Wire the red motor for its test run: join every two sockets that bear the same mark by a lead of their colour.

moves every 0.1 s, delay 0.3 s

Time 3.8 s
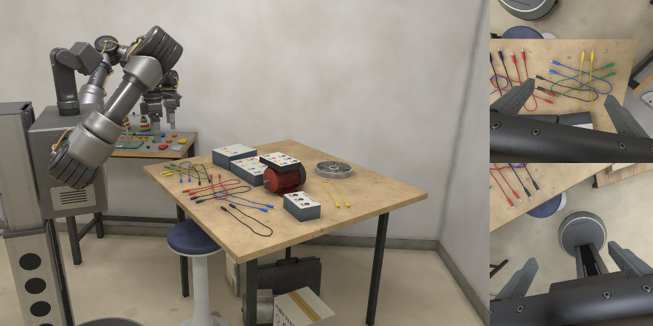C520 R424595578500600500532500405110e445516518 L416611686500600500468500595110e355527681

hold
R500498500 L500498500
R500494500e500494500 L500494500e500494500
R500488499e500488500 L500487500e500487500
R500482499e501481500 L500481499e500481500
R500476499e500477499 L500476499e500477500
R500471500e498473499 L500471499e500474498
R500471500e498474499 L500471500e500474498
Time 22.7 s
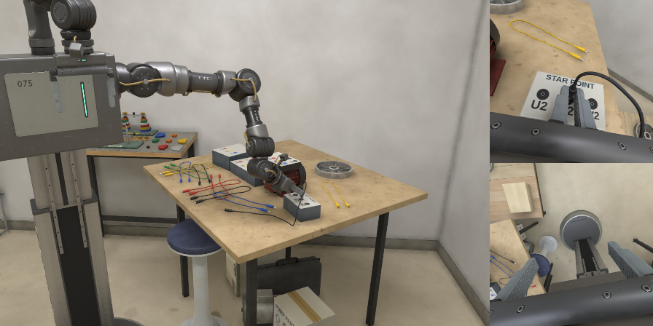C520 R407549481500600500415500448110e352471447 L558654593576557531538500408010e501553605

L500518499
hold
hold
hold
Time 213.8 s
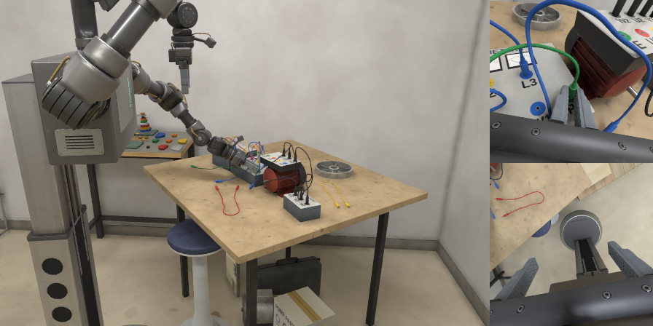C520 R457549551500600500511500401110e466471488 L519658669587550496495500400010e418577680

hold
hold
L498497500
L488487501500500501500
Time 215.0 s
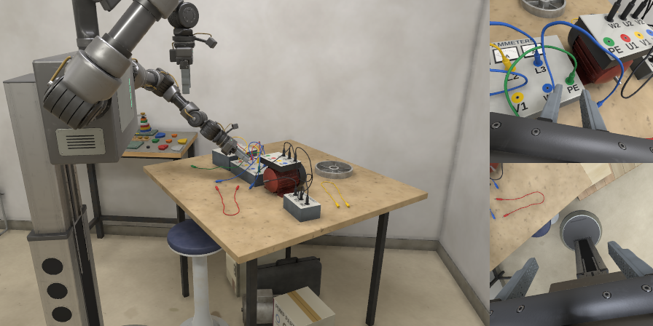C520 R457549551500600500511500401110e466471488 L505646670575566495497495400028e407560688

L478502501497496521500
L478504501497496521500
L479505501497496521500
L479507501498496521500
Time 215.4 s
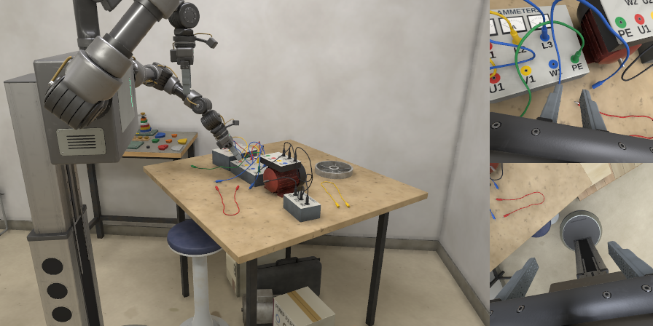C520 R458549551500600500511500401110e466471488 L496646670556583494504490401028e406554689

L479508501499495521500
L479509500499495521500
L478509501499495521500e528501492
L478510501500495521500
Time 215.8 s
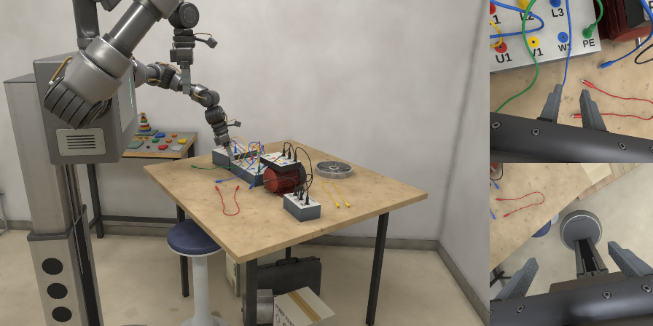C520 R458549551500600500511500401110e466471488 L487648670532594493512488401028e411554688

L478512501500495520500
L477516500501495520500
L477521501501495520500
L483526501501496515500
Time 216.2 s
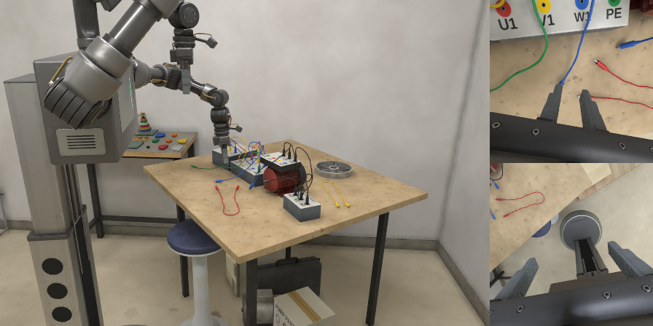C520 R458549551500600500511500401110e466471488 L479651671506600492522491403028e421554685

L488528501501498510500
L493520500501499505500
hold
hold
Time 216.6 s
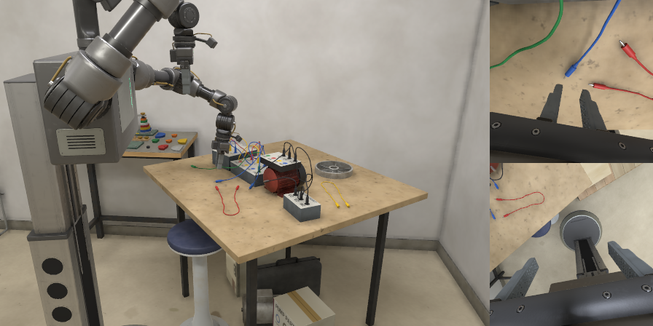C520 R458549551500600500511500401110e466471488 L471659671482598493529498404028e432559680

hold
hold
L502502500500506501500
L503506500499513502500
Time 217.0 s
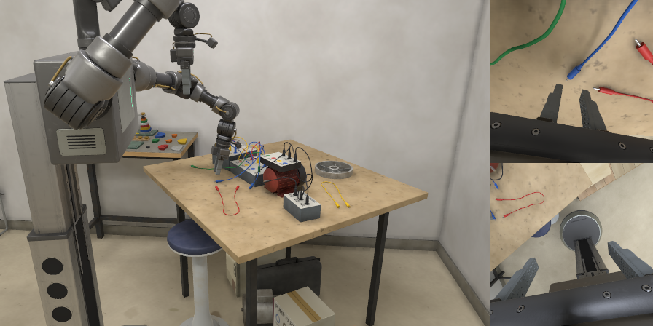C520 R458549551500600500511500401110e466471488 L469664671478597493530500405028e435562678

L505508500499518503500
L505509500500520503500
L505510500500520503500
L505513500500519503500
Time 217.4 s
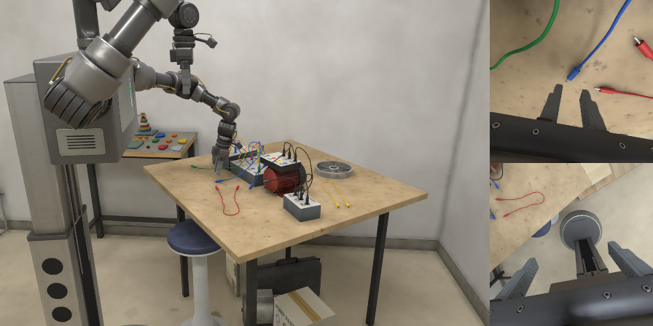C520 R458549551500600500511500401110e466471488 L470665671476597494523500403028e437563677

L504517501500513502500
L502519501500507501500
L500514501
L500506500
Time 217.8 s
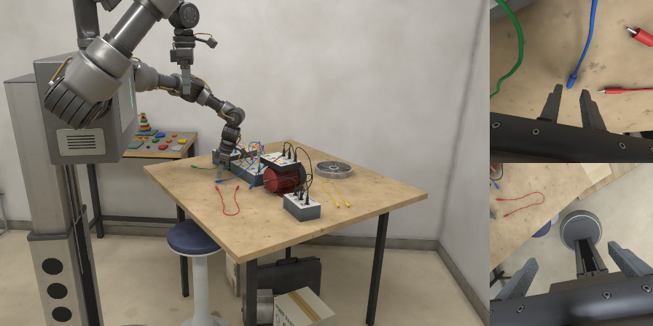C520 R458549551500600500511500401110e466471488 L472669671471596501497500400028e444566672

hold
L499500499500500500472
hold
hold
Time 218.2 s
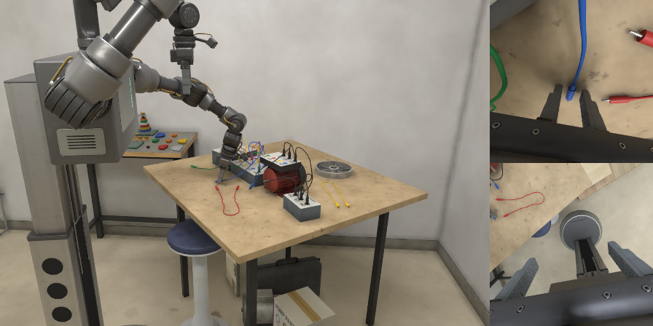C520 R458549551500600500511500401110e466471488 L472674672470595502491499400028e446569669

hold
hold
hold
L500497500500500499500
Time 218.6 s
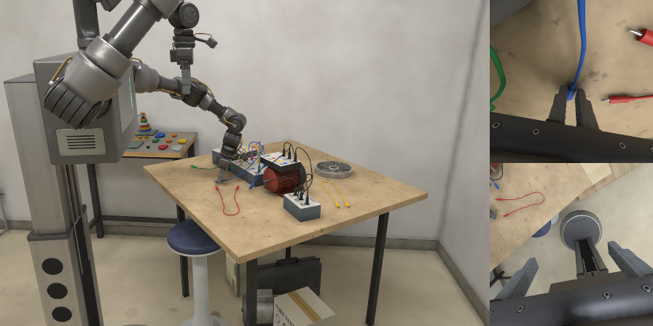C520 R458549551500600500511500401110e466471488 L472674672470595502490499400011e446569669

L500481500497500497500
L501464500494500494500
L500455499489499491500
L499457497486498488500
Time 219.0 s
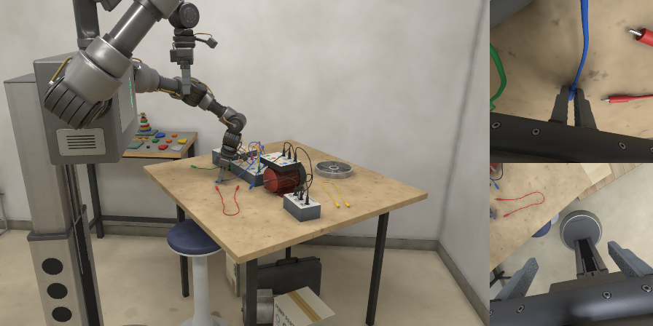C520 R458549551500600500511500401110e466471488 L472674672471596502490499400010e446569669

L498460496484497487500
L499462496483498486500
L498463496483498486500
L498463495484499485500
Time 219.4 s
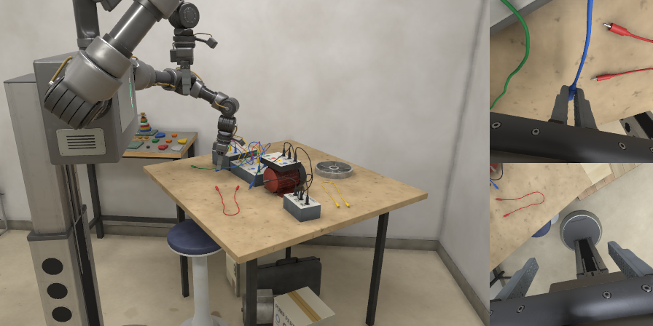C520 R458549551500600500511500401110e466471488 L472658671484598488491487401010e434559679

L498462495485500484500
L497460496485501484500
L497458497485502484500
L497457497486504484500
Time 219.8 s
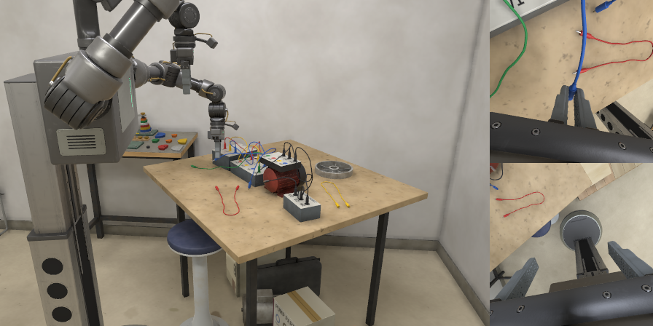C520 R458549551500600500511500401110e466471488 L471643669503594467488468406010e416552687

L498456496486505484500
L498455496487506484500
L498454497488507483500
L498454498490507483500
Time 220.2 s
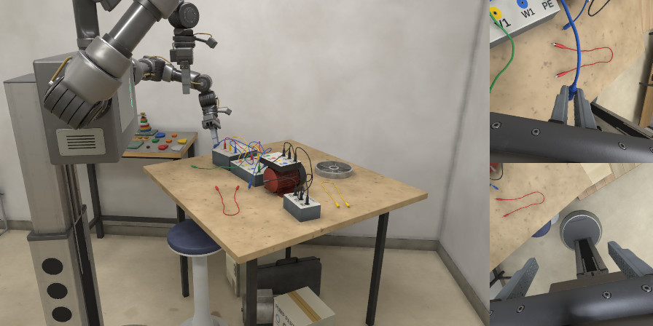C520 R458549551500600500511500401110e466471488 L470627668521584450476455414010e399546690

L498454498490508482500
L499454498491508482500
L499454498492509482500
L500454498493509482500
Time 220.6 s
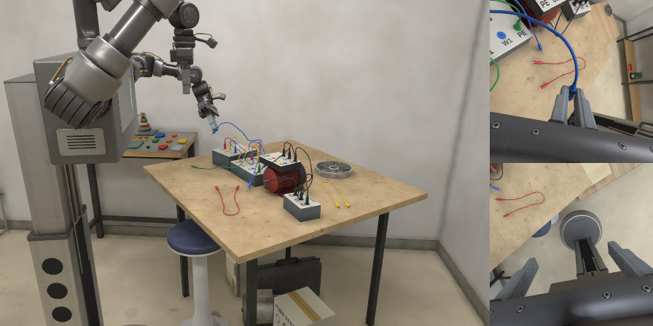C520 R458549551500600500511500401110e466471488 L469609667534569436458450424010e388542691

L499455498494509482500
L499456499495509481500e492499499
L496455499495509481500e492500499
L494455500495508481500e491501499
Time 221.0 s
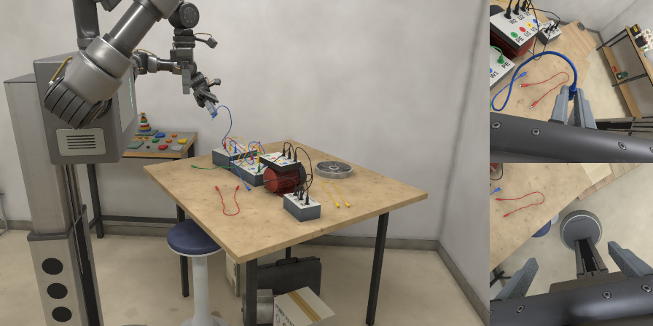C520 R458549551500600500511500401110e466471488 L469591667540553425438456435010e382540690

L489456501496508481500
L483456503496508480500
L473458506496507481500
L462462509496505483500
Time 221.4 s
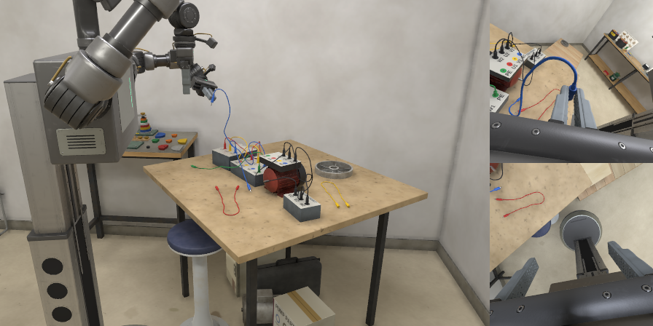C520 R458549551500600500511500401110e466471488 L467574667543538418422470445010e378539690

L451471513496503487500
L444482515496501492500
L442494515496498498500
L443503514497496503500
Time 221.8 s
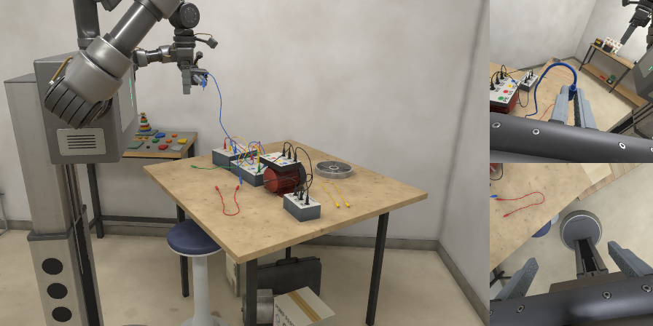C520 R458549551500600500511500401110e466471488 L456558669544523413412489453010e370537688

L449518512497495510500e478469487
L459533509497495516500e491473491
L474548506499496520500
L488558504501498521500
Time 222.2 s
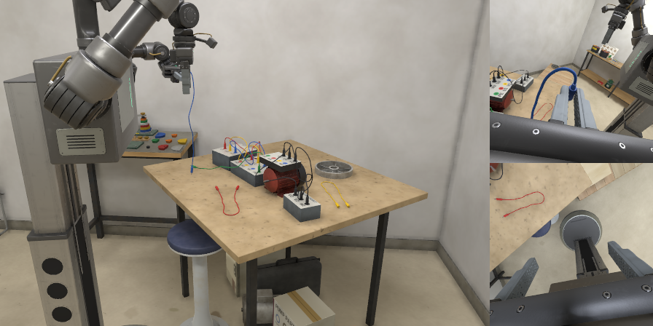C520 R458549551500600500511500401110e466471488 L433557675547518414414488450010e355528682

L505561503507499517500
L520559503512500512500
L535548503518500505500
L544537502520500500500
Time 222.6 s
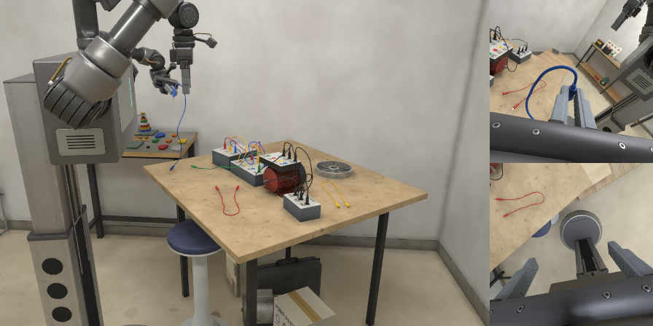C520 R458549551500600500510500401110e466471488 L424575677546529416422467447010e355521681

L547527502522497497500
L546522502521494497500
L544519503520491496500
L542518502518489496500
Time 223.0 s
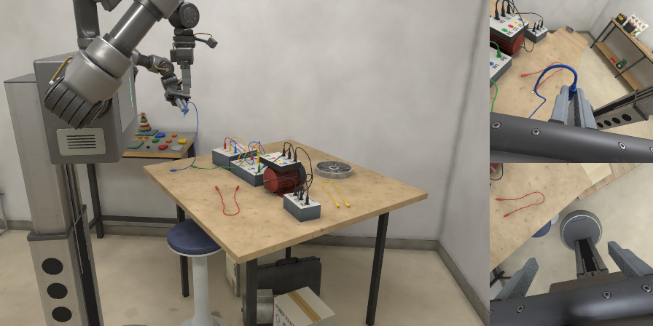C520 R458549551500600500511500401110e466471488 L438593679543550424424475440010e362529685

L540517501516486496500
L538516500514483496500e496512500
L536515499511481495500
L534514498509480495500
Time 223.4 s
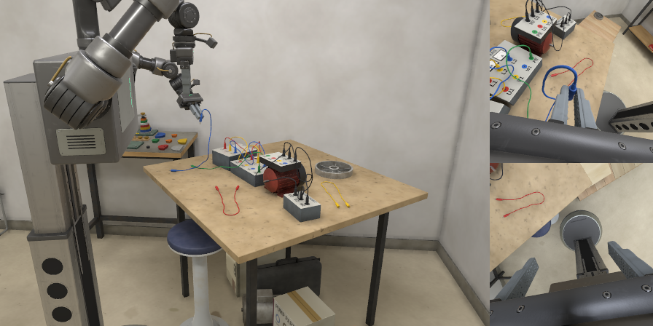C520 R458549551500600500511500401110e466471488 L455601680553564445431495428010e363534686

L532513497506480495500
L529512496504480495500
L519508497502487496500
L508503499500493498500
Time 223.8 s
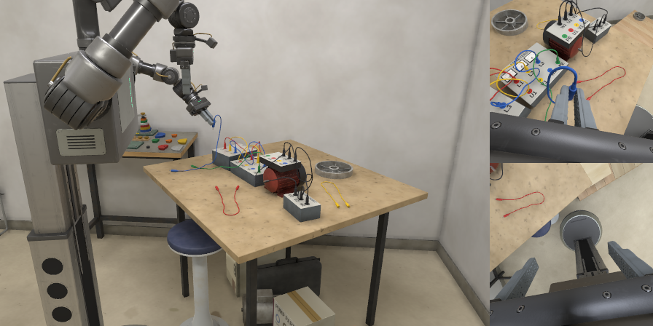C520 R458549551500600500511500401110e466471488 L468607680567568469451509414010e363538686

hold
L499499499500500500500
hold
hold
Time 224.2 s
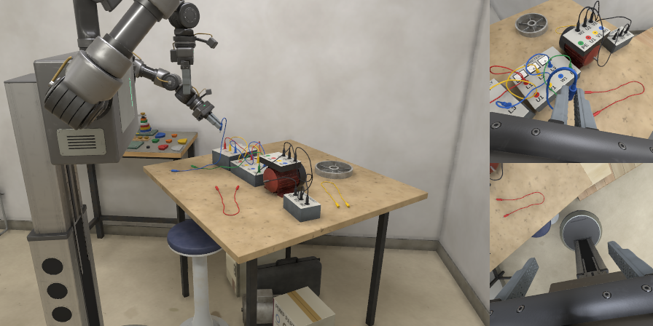C520 R458549551500600500511500401110e466471488 L475610679573565482465513407010e366539687

L511505498500492498500
L522510496499485496500
L528514494498480495500
L528514494498479495500
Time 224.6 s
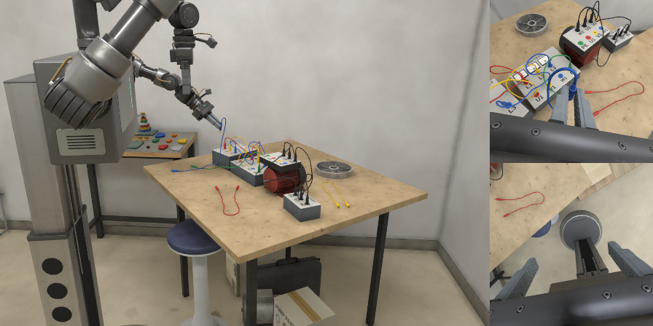C520 R458549551500600500511500401110e466471488 L475610679574565482465513407010e366539687

L527514494497479494500
L527514494496479494500
L526516494496480494500
L527517494496480494500
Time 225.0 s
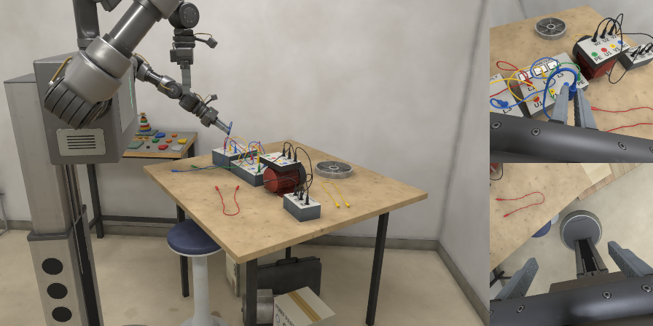C520 R458549551500600500511500401110e466471488 L486615677580560500491512401010e374542689

L527519494496480494500
L527520494495480494500
L528525494496480494500e557524491
L527529495498480495500e558526486
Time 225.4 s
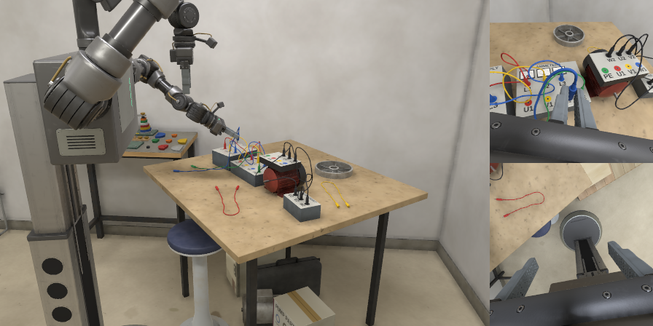C520 R458549551500600500511500401110e466471488 L496622675582554519519506402010e390547691

L527530495501483496500e556529482
L522528496502487497500e545527481
L514518498502493498500e527519487
hold
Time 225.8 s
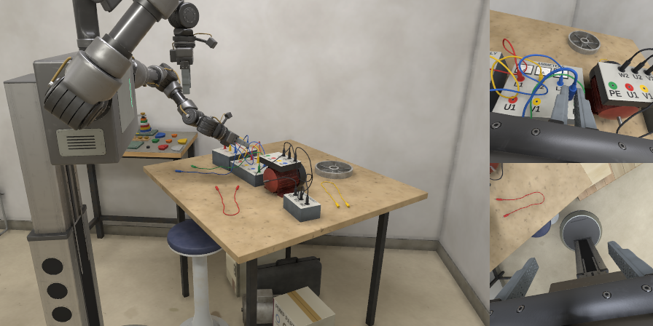C520 R458549551500600500511500401110e466471488 L507632673578550538544499410010e412556688

hold
hold
hold
hold
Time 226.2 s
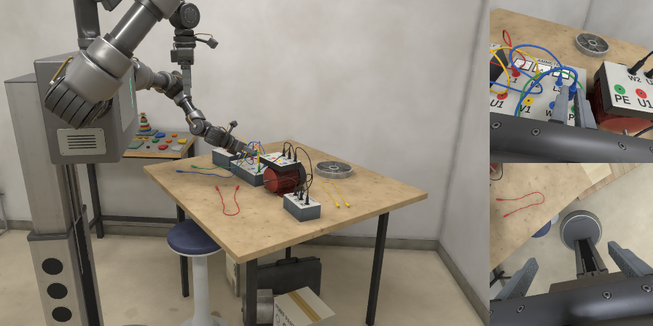C520 R458549551500600500511500401110e466471488 L512638672575547546552500415010e424564683

L501502512
L501504523
L500515523
L500525512
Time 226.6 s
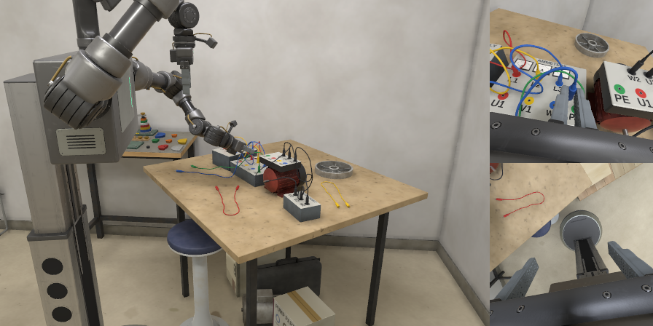C520 R458549551500600500511500401110e466471488 L512638672576547546552500414010e423564683

L500530503
L500528500
L500521499
L500514499
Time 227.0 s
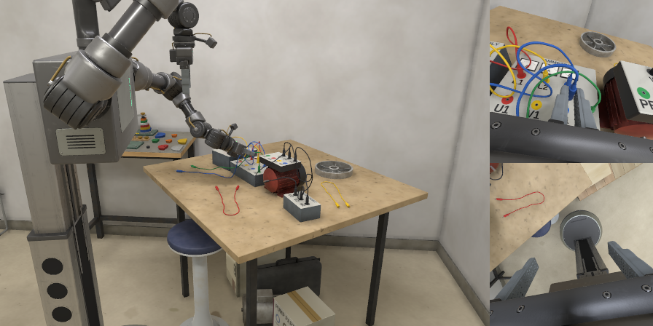C520 R458549551500600500511500401110e466471488 L512645680576547546552500414010e423565683

L500509500
L501507500
L502505500
L502506500
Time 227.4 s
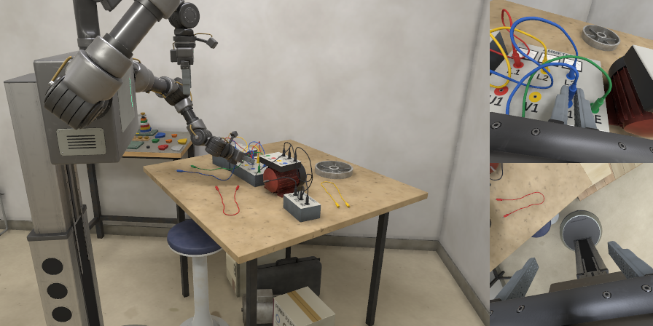C520 R458549551500600500511500401110e466471488 L512652680576547546552500414010e425570680

L501508500
L499512500
L500519500e507508494
L500519500
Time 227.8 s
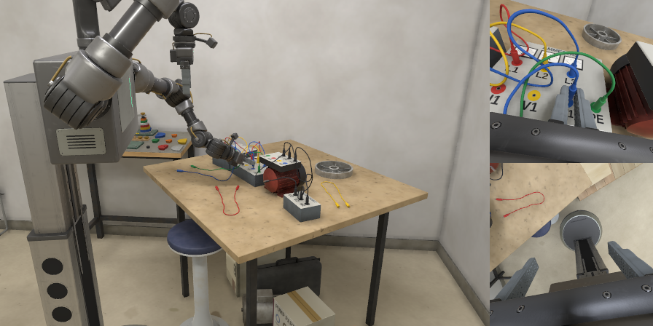C520 R458549551500600500511500401110e466471488 L512654680576547546552500415010e426572679

L500515500
L500514500
hold
hold
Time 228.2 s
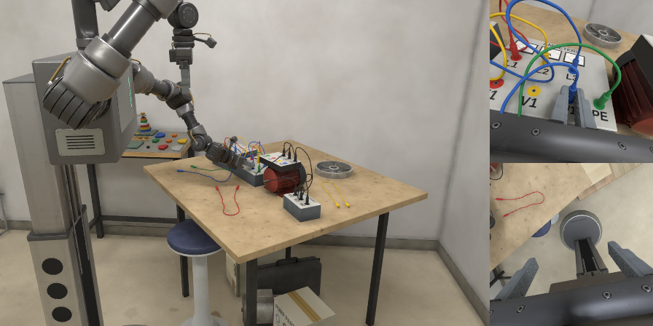C520 R457549551500600500511500401110e466471488 L512658680576545547552499415010e428575677

L501507500
L501501500499501504515
L501500500
hold
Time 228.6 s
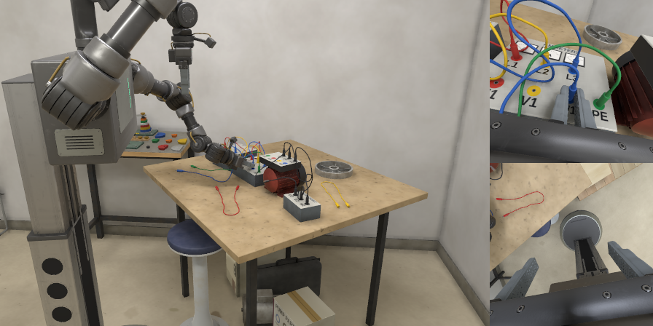C520 R457549550500600500511500401110e466471488 L512658680577544547553499415010e429576677

hold
L496496498
L487487495500500502500
L477478493500501504500
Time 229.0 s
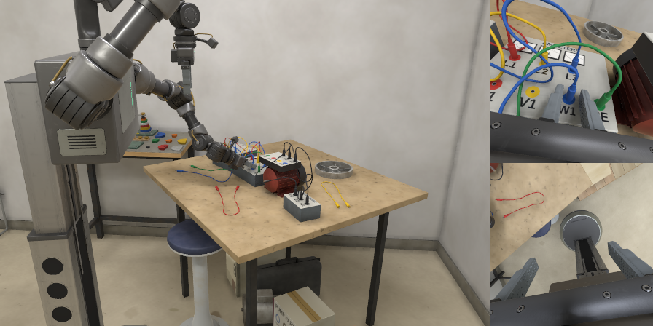C520 R458549552500600500510500401110e466471488 L513658680576547546552500415025e428574677

L465473496500502509500
L458475501500503514503
L456481507501503518500
L458488510501504519500
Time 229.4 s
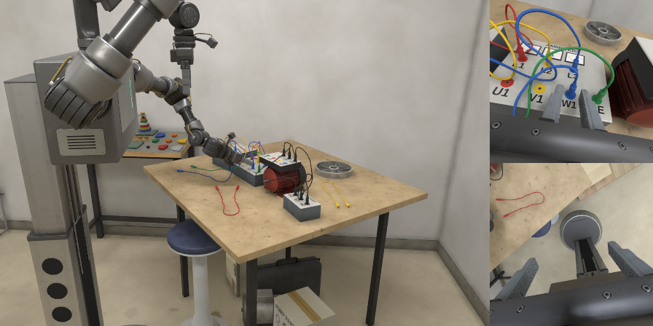C520 R458549551500600500510500401110e466471488 L507652678574549545551502414025e425570680

L460494512500505520500
L461498513499505520500
L461500514499506520500
L461501515499506520500
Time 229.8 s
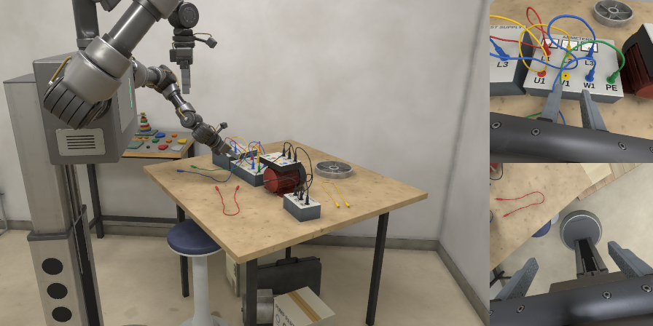C520 R458549551500600500511500401110e466471488 L490645680563565543545514412028e410558688

L461502516498506520500
L462503515498506520500
L462504515497507519500
L462505515497507519500
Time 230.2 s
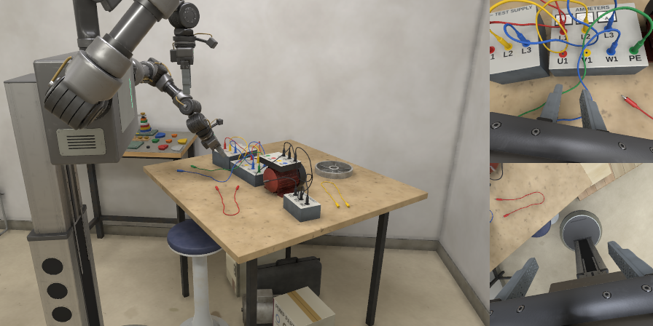C520 R458549551500600500511500401110e466471488 L475645686548580537533523408028e400550690

L461505516496507519500
L462505515496508518500
L462506515495508518500
L462507515495508517500
